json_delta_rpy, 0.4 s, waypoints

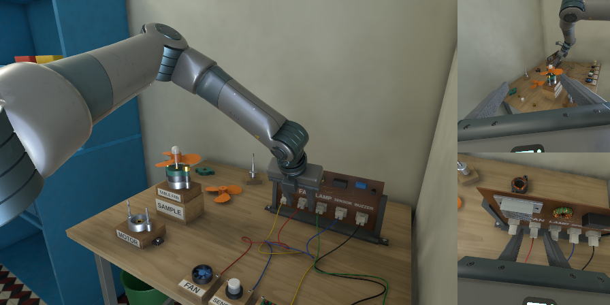R 582 -623 71, 48 -22 -85, -42 -91 0, 50. L 619 52 309, 25 -95 -20, -97 -25 -3, 128. Base. Camera -120 -516 463, 94 13 -33, 13 -99 -1

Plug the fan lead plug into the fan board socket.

{"right": {"position": {"x": -57.7, "y": 16.3, "z": 55.1}}, "left": {"position": {"x": -0.2, "y": -0.1, "z": 0.2}, "rotation": {"roll": 0.1, "pitch": 0.0, "yaw": 0.0}}}
